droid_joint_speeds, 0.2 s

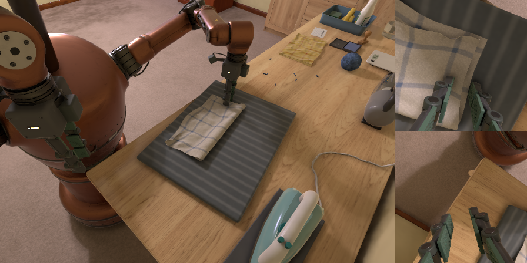R joints 137 66 -57 118 136 -107 47, 491 -99 980, 0 0 -100, -75 66 0, 29. L joints -33 99 75 125 112 -100 54, 491 469 800, 0 0 -100, -25 97 0, 27. Torso joints 83. Camera 857 -129 1392, -43 49 -76, 73 68 3

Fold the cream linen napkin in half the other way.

[0.00, 0.00, 0.00, 0.00, 0.00, 0.00, 0.00, 0.79, 0.01, 0.06, -0.01, 0.03, 0.02, 0.04, 0.08, 1.00, 0.000]
